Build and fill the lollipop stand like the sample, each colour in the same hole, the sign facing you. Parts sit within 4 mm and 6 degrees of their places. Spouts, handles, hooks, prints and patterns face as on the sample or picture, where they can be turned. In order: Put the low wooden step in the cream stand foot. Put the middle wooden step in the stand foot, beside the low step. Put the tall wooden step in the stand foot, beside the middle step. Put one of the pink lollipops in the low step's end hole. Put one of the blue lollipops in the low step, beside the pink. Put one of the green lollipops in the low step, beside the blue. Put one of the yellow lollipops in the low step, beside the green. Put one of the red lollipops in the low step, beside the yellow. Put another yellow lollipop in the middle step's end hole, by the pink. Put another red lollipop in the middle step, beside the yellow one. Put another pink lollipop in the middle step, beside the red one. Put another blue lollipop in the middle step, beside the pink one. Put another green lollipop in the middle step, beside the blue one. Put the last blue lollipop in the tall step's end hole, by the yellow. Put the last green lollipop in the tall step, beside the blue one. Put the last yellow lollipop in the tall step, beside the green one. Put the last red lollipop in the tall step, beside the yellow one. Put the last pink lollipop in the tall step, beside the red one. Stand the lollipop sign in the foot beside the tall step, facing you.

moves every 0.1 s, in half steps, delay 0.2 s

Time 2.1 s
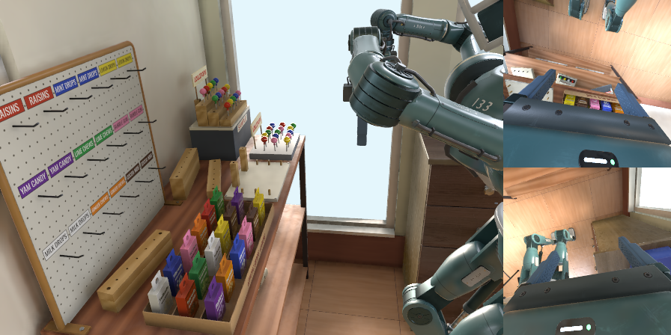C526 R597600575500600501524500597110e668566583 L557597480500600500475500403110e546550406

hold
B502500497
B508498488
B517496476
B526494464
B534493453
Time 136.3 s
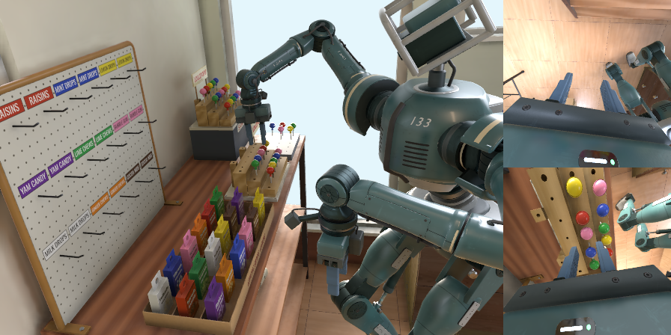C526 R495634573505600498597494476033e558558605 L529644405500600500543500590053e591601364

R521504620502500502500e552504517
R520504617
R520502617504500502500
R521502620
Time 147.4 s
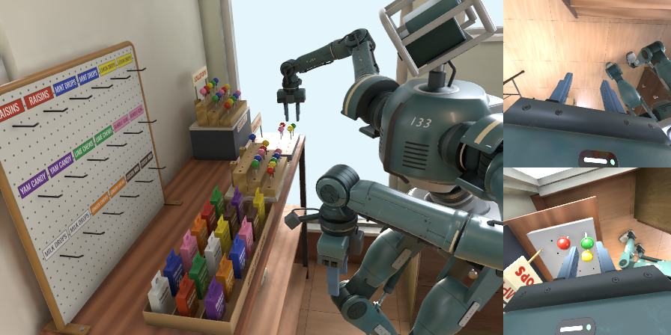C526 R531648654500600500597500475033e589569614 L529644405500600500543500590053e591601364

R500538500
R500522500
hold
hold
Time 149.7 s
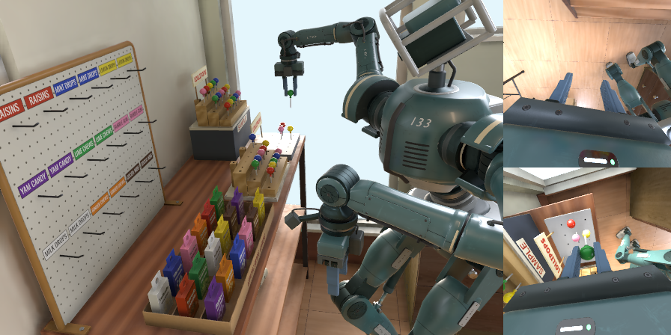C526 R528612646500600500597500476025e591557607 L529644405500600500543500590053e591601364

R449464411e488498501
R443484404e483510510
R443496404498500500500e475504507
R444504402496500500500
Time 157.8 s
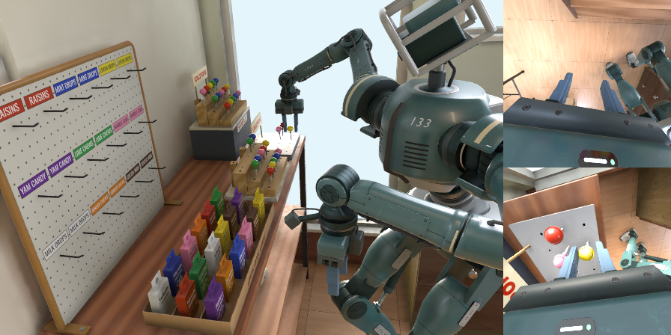C526 R529656647500600500597500476031e587569614 L529644405500600500543500590053e591601364

hold
hold
R500500500500502500497
hold
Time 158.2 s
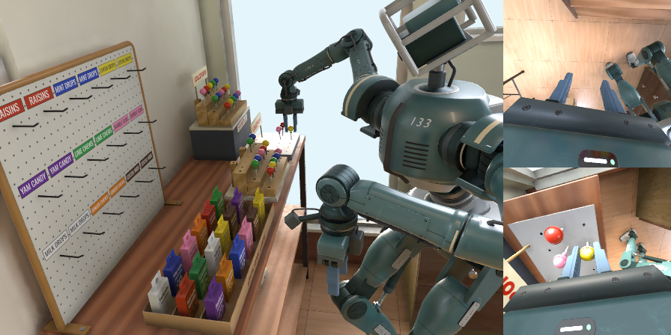C526 R529656647500600500597500477024e587569614 L529644405500600500543500590053e591601364

hold
R500480502
R500460504
R500454502
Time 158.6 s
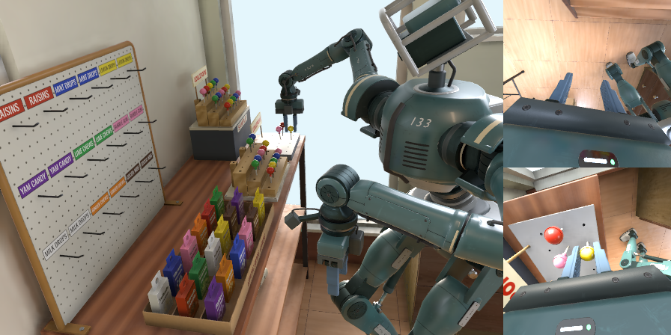C526 R528655647500600500597500476024e587568614 L529644405500600500543500590053e591601364

R499460496
R488464480
R477464459
R466458435
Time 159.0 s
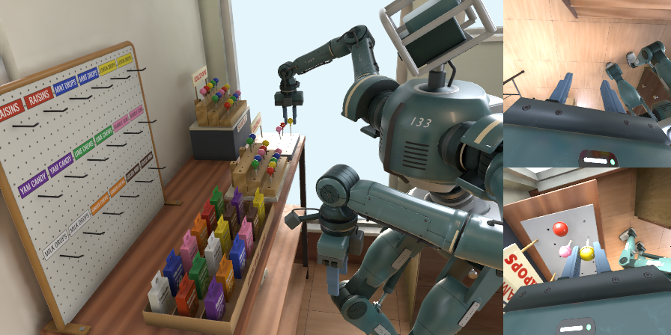C526 R528646646500600500597500476024e589565612 L529644405500600500543500590053e591601364

R460452420
R455450412
R451450409500500502500
R451452407
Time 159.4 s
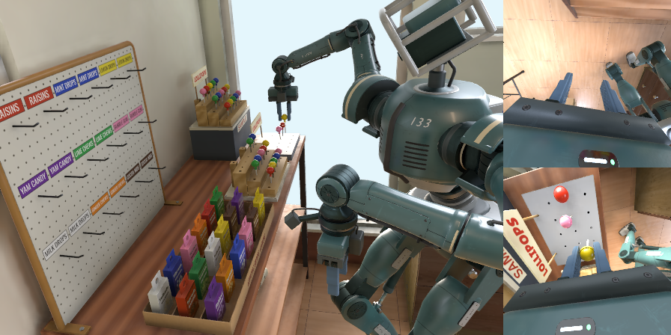C526 R518635628500600500597500476024e587559609 L529644405500600500543500590053e591601364

R453454409
R451454409500500500500
R447454409
R447454409
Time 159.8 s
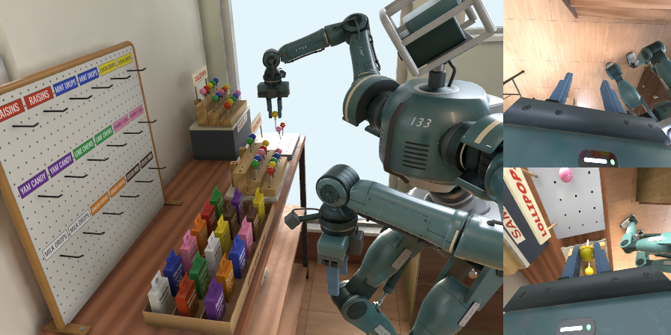C526 R509627611500600501597501476024e582554606 L529644405500600499543500590053e591601364

R447456411500500502500
R442458412e444478477
R440464414e437476470
R440484416
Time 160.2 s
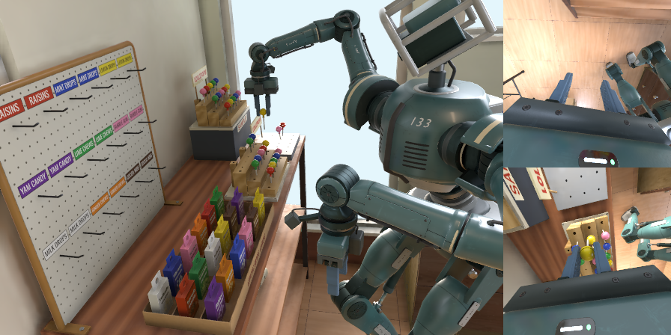C526 R498617592499600502597501476024e572550602 L529644405500600499543500590053e591601364

R445510423500500502500
R457546442
R472572462
R486572482
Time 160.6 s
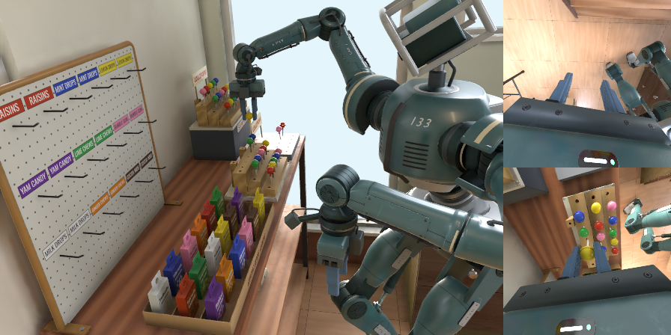C526 R487619576499600502597501476024e558548597 L529644405500600500543500590053e591601364

R495552495
R500528500
hold
hold
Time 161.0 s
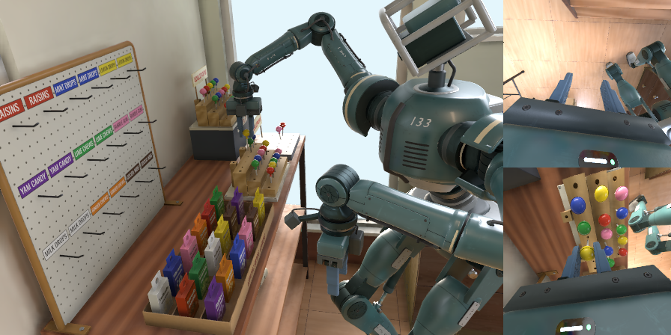C526 R485631574499600501597501476024e553551597 L529644405500600500543500590053e591601364

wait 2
R500500500
R498504500
R498510500
R498512500
R500512498e495498495
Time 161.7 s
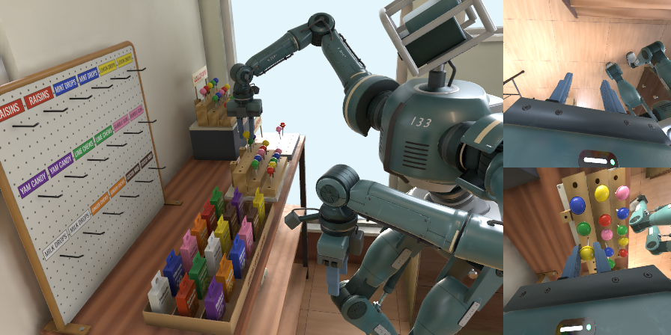C526 R485631574499600501597502477024e552552597 L529644405500600500543500590053e591601364

R500512498
R500512500
R500512502
R500512500
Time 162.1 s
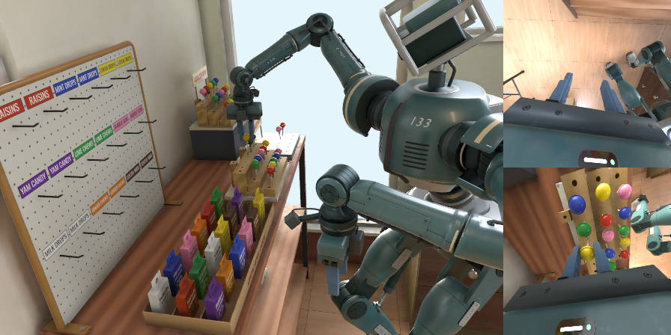C526 R485634573499600501597502477024e551552597 L529644405500600500543500590053e591601364

R500512500
R500510500
R502510500
R502510498
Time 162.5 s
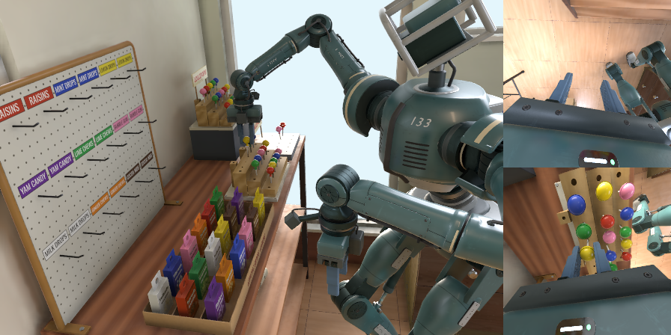C526 R485636574499600501597502477024e550552597 L529644405500600500543500590053e591601364

R500510500
R500510500500500502500
R500510500
R500510500
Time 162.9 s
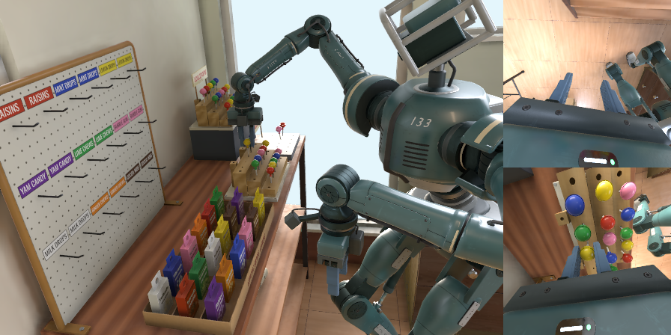C526 R485639573498600501597502476024e550553597 L529644405500600500543500590053e591601364

hold
hold
hold
R500500500500500500509
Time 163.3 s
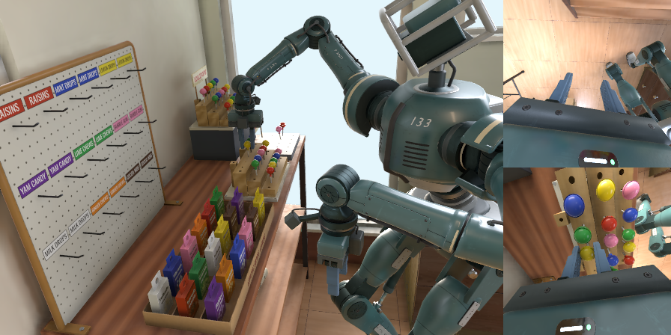C526 R485640573498600501597502476024e550554597 L529644405500600500543500590053e591601364

hold
hold
hold
hold
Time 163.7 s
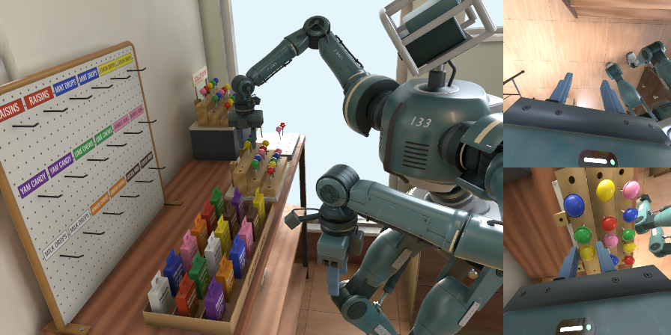C526 R485640573498600501597502476033e550554597 L529644405500600500543500590053e591601364

hold
R500480500
R500460500
R503452508
R509456521
R522468551
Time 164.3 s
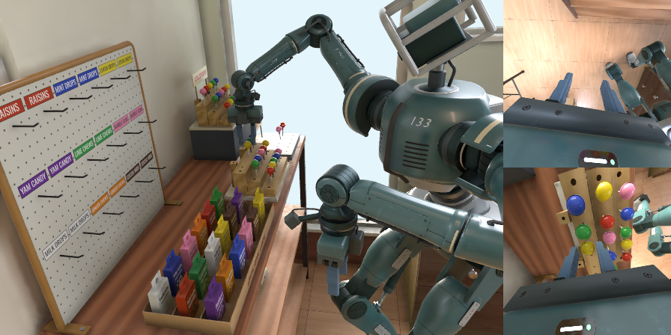C526 R485632575498600501597503477033e552552597 L529644405500600500543500590053e591601364

R533480579
R540490596500498498500e559508526
R543494604e558506521
R545498604500498498500e554508519
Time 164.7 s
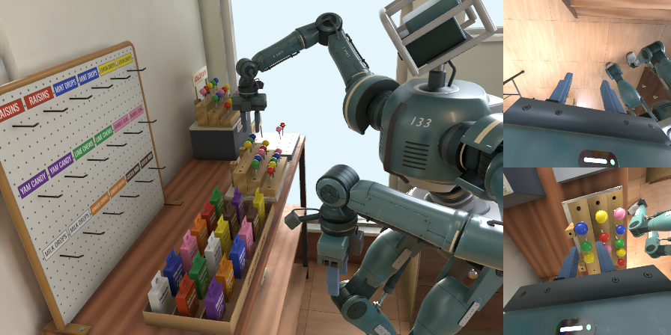C526 R491628589498600501597502477033e563553602 L529644405500600500543500590053e591601364

R545500606
R545504606500500498500
R545506606
R545510606
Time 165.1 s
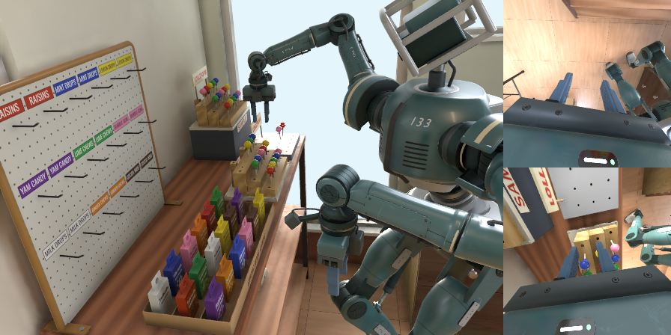C526 R502628614499600500597501477033e574555606 L529644405500600500543500590053e591601364

R545512606500500498500
R543514604
R543516604
R543522604
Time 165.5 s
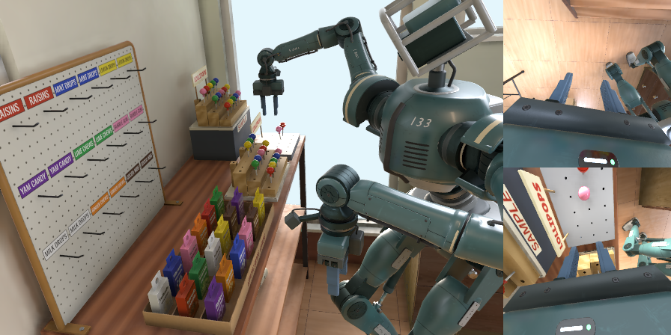C526 R511631636499600500597501477033e579559609 L529644405500600500543500590053e591601364

R542532600502502498500
R536550587
R530562570
R519560545
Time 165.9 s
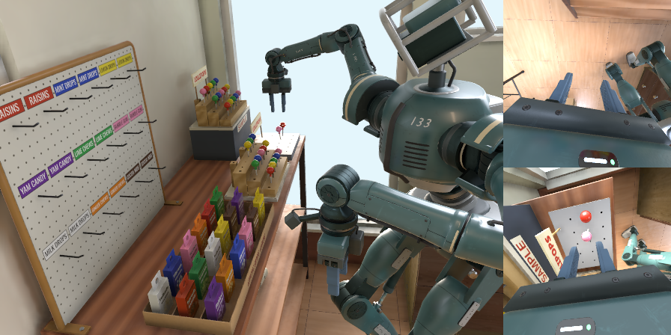C526 R519637654500600500597500476033e579566613 L529644405500600500543500590053e591601364

R507548521
R501526504500500500500
hold
R500500500
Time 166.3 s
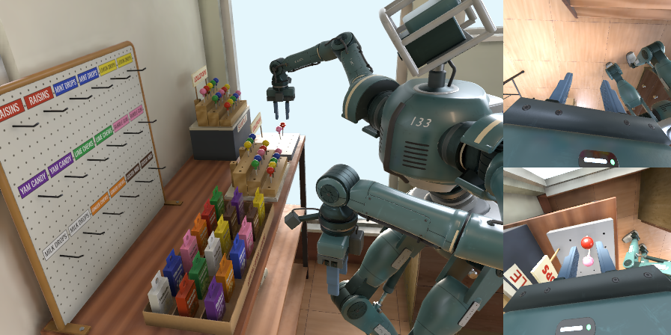C526 R521647660500600500597500476033e578571616 L529644405500600500543500590053e591601364

hold
R498502500
R500518500
R500534500
R500542500
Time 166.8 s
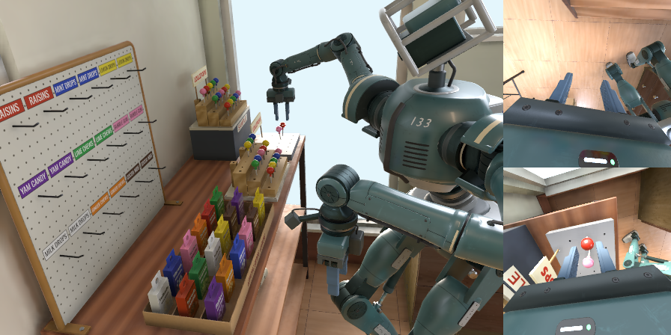C526 R521650660500600500597500476033e577572616 L529644405500600500543500590053e591601364

R500536500
R500522498
R500508500
hold
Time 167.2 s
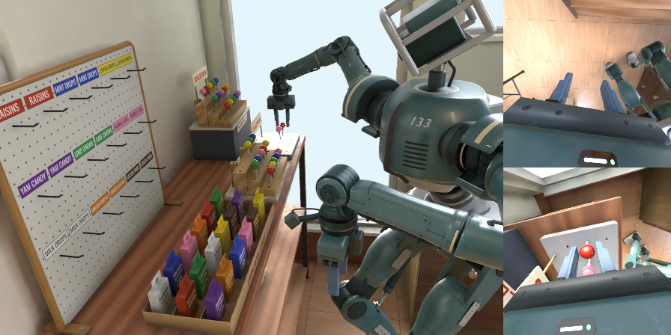C526 R521656660500600500597500476033e576574617 L529644405500600500543500590053e591601364

R500500500500500500489
hold
hold
hold
